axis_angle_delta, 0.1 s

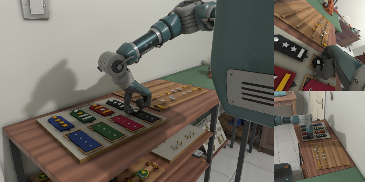R 480 -78 869, 0 0 -100, -8 -100 0, 17, tips 17 24 106, 17 69 108, 6 44 73, -10 40 64, -21 40 58. Base. Camera -37 399 1175, 70 -65 -30, -68 -73 -1

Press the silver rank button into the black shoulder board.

position: 0.0 -0.1 0.3; gripper: 1.8; thumb: 0.0 0.0 0.0; index: 0.0 0.0 -0.1; middle: 0.0 0.0 0.0; ring: 0.0 0.1 0.1; little: 0.0 -0.1 0.1
base: 0.0 0.0 0.0
